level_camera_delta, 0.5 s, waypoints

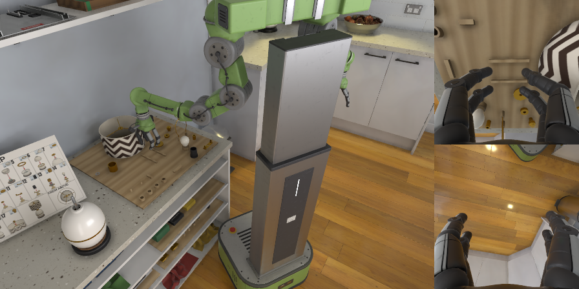R 622 834 1455, 0 100 0, -94 0 34, 126, tips 18 -74 147, 18 74 147, -18 74 147, -18 -74 147. L -354 870 1154, 0 100 -1, -79 1 61, 48, tips 18 32 147, 18 -31 147, -18 -32 147, -18 32 147. Base. Camera 1734, -2 61 79, 100 3 0

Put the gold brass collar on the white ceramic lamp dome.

R500500500i500500500m500500500r500500500 L524543590501514500501t500500500i500500500m500500500r500500500 B500500500
